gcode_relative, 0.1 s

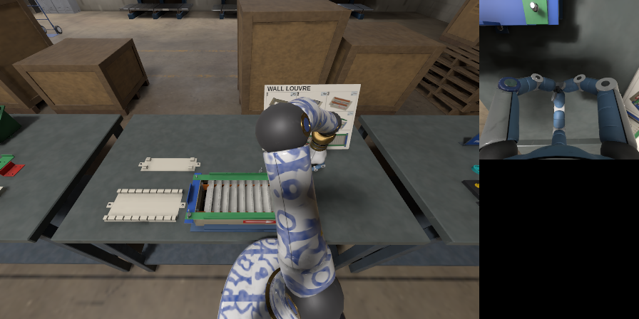R 489 -130 936, 2 0 -100, 86 -51 2, 10, tips 0 -15 132, 11 7 132, -10 6 132. Base. Head 0 49. Camera 18 151 1544, 66 0 -75, 0 -100 0

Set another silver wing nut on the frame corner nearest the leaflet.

G91 G1 X-5.9 Y13.4 Z10.9 A0.2 B-0.1 C-3.7 S0.0
